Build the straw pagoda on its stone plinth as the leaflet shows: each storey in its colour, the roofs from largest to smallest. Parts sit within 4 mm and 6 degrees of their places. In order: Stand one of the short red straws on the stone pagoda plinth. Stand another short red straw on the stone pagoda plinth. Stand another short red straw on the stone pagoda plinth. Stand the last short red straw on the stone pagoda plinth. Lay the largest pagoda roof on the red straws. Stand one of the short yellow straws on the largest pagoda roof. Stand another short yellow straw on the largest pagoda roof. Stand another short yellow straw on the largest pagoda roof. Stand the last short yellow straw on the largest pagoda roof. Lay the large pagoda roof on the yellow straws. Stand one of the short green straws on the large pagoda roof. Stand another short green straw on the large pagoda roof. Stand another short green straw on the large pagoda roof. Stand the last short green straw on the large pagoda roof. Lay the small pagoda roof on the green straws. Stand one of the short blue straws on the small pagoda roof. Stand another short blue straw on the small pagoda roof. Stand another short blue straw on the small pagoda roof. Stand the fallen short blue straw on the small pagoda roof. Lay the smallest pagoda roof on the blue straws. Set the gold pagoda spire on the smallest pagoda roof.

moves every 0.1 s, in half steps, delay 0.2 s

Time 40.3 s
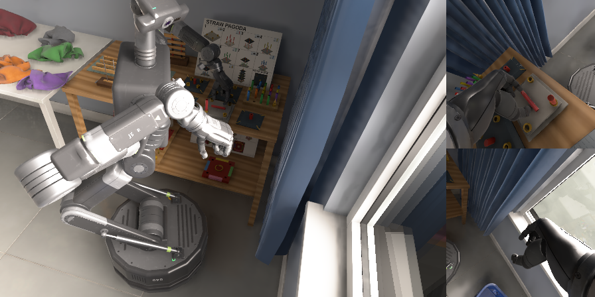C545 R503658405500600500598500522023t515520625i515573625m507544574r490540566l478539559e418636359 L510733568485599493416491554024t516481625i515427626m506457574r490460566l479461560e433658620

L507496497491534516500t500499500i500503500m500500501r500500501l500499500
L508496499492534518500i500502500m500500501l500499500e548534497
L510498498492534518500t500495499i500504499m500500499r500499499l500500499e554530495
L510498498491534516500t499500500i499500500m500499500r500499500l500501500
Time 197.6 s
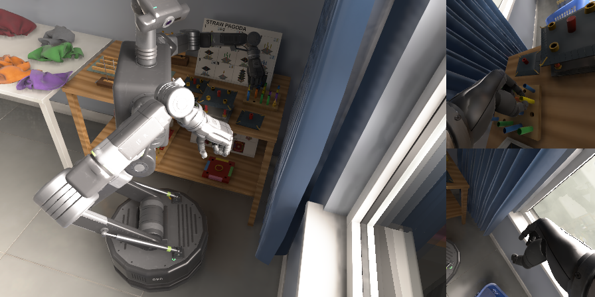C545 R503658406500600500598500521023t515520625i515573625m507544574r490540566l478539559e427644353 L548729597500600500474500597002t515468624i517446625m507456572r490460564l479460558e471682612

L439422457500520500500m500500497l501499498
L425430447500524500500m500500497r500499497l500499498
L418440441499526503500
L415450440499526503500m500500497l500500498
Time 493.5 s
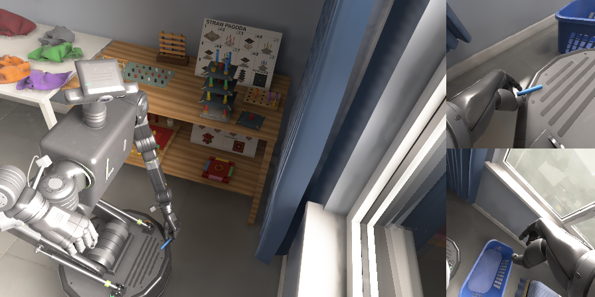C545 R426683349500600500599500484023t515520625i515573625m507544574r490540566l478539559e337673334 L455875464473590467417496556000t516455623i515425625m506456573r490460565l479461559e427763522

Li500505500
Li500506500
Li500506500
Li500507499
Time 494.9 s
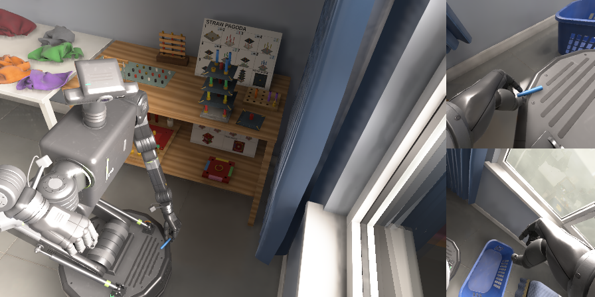C545 R426683349500600500599500484023t515520625i515573625m507544574r490540566l478539559e337673334 L455875464474590466417496556000t515457624i514429626m506456574r490460566l479461559e427763522

Lt500502500i501509499
Li501510499
hold
Li501511499
Li501512499
Lt500501500i502513498
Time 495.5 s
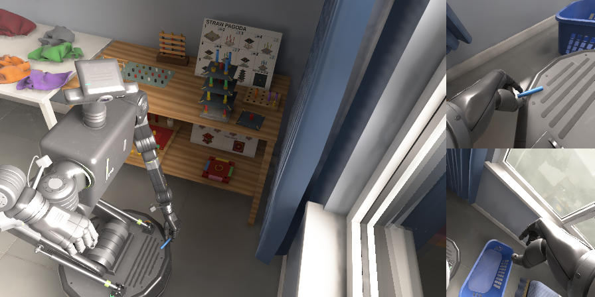C545 R426683349500600500599500484023t515520625i515573625m507544574r490540566l478539559e337673334 L456875464474590466417497556000t515458624i515430627m506456574r490460566l479461559e427763522

Li502514498
Li502515498
L488504502503502501500t500508500i501509497
L488498502506502498500t500514500i501503496
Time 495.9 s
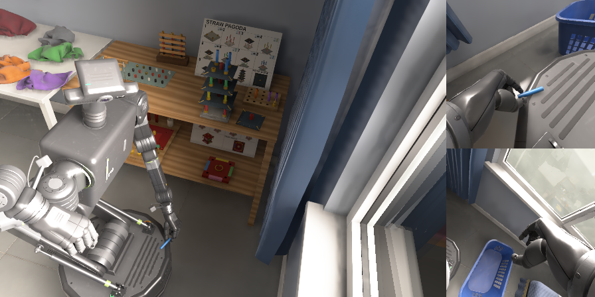C545 R426683349500600500599500484023t515520625i515573625m507544574r490540566l478539559e337673334 L456875464474590466417497556000t515459624i515432628m506456574r490460566l479461559e427763522

L487494500512502493500t500513500
L496492495518502487500i500495499
L497494493523502481500i499496501
L500500494523502481500
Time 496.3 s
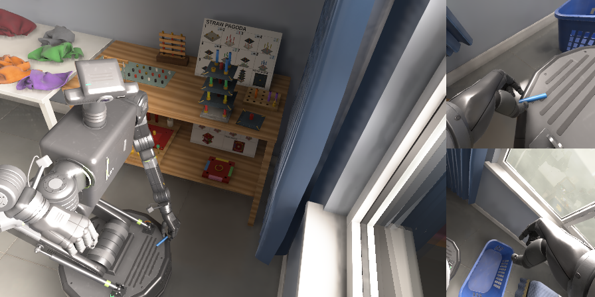C545 R426683349500600500599500484023t515520625i515573625m507544574r490540566l478539559e337673334 L454874464477593472417497556011t515472624i516436624m506456574r490460566l479461559e424762523

L499502496520502484500
hold
L500502500
hold
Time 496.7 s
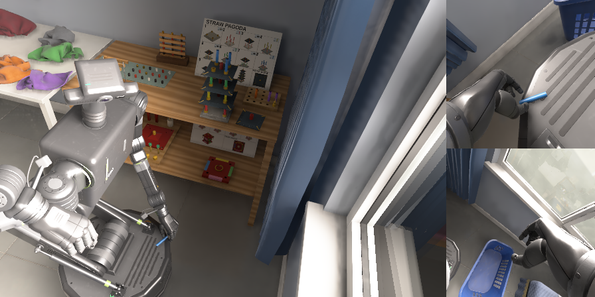C545 R426683349500600500599500484023t515520625i515573625m507544574r490540566l478539559e337673334 L454874464489598486418499557014t515473624i515433625m506456574r490460566l479461559e414763519

hold
hold
hold
Lt500506500i500494500
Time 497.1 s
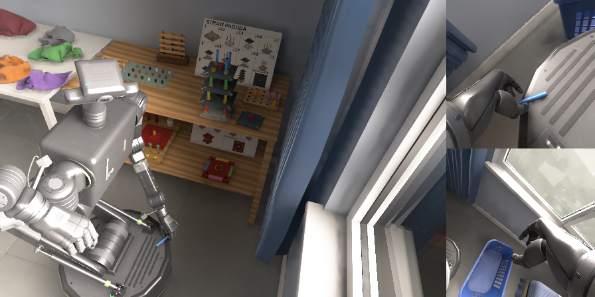C545 R426683349500600500599500484023t515520625i515573625m507544574r490540566l478539559e337673334 L455874464489598486418499557014t515473624i515433625m506456574r490460566l479461559e413763518

Lt500511500i500488500
Lt500516500i500484500
Lt500518500i500483500
Lt500518500i500483500
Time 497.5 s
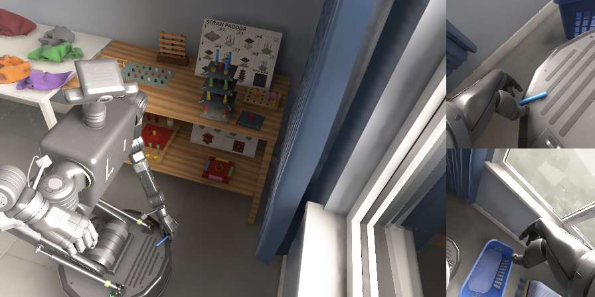C545 R426683349500600500599500484023t515520625i515573625m507544574r490540566l478539559e337673334 L454874464489598486418499557025t515481624i515425625m506456574r490460566l479461559e413763518

Lt500518500i500486501
Lt500517499i500484499
Li500489498
hold
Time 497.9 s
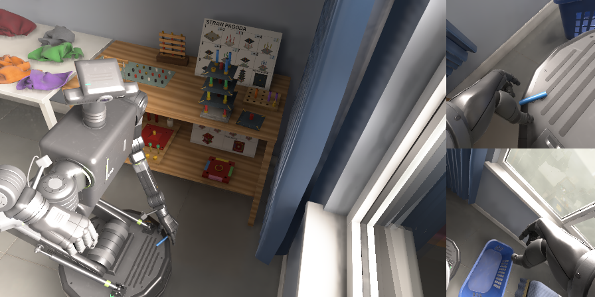C545 R426683349500600500599500484023t515520625i515573625m507544574r490540566l478539559e337673334 L454874464489598486418499557059t515504624i515403626m506456574r490460566l479461559e413763518

hold
Lt500501500
L499500503500504500500
L495500504503512501500
L493502505503516503500
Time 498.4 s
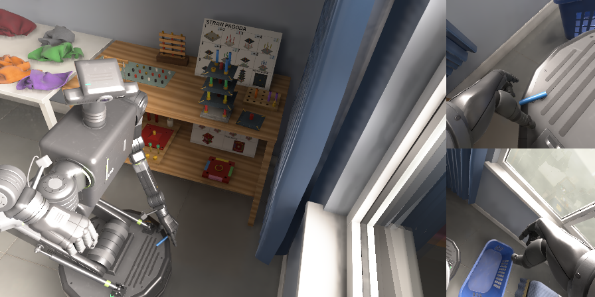C545 R426683349500600500599500484023t515520625i515573625m507544574r490540566l478539559e337673334 L454874464489598486418499557072t515512623i515394624m506456574r490460566l479461559e413763518

L497504503501512504500
L499502503
hold
L500500500
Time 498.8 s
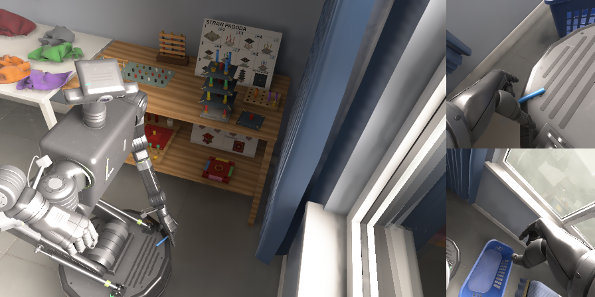C545 R426683349500600500599500484023t515520625i515573625m507544574r490540566l478539559e337673334 L453875465486598489423497564072t515512623i515394624m506456574r490460566l479461559e418763522

hold
hold
Lt500493501i500505501
hold
